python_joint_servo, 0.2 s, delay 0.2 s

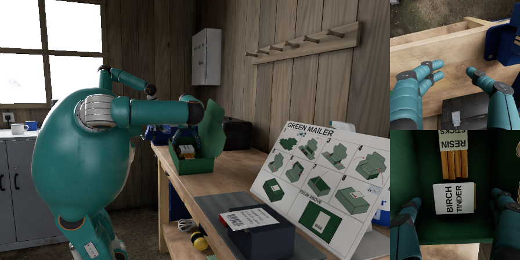R joints 99 21 -66 86 87 -97 -95, 421 82 90, 0 0 -100, -100 1 0, 125, tips 0 -71 146, 12 71 147, -12 71 148. L joints 38 129 -28 133 106 -58 -66, 340 399 148, 24 8 -97, 22 97 13, 39, tips 0 28 145, 12 -28 147, -12 -28 147. Torso joints 468. Base. Camera 92 -1129 375, 29 94 -16, 96 -29 1
right.servo_j([1.724, 0.360, -1.146, 1.500, 1.514, -1.692, -1.653])
right.gripper.move(0.125)
right.move_thumb(0.000, -0.071, 0.146)
right.move_index(0.012, 0.071, 0.147)
right.move_middle(-0.012, 0.071, 0.148)
left.servo_j([0.655, 2.245, -0.482, 2.329, 1.846, -1.018, -1.160])
left.gripper.move(0.039)
left.move_thumb(0.000, 0.028, 0.145)
left.move_index(0.012, -0.028, 0.147)
left.move_middle(-0.012, -0.028, 0.147)
torso.move(0.468)
base.move(0.000, 0.000, 0.000)

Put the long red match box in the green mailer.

right.servo_j([1.682, 0.554, -1.010, 1.735, 1.644, -1.738, -1.290])
right.gripper.move(0.126)
right.move_thumb(0.000, -0.080, 0.142)
right.move_index(0.012, 0.081, 0.144)
right.move_middle(-0.012, 0.080, 0.144)
left.servo_j([0.653, 2.245, -0.481, 2.331, 1.844, -1.018, -1.158])
left.move_index(0.012, -0.028, 0.146)
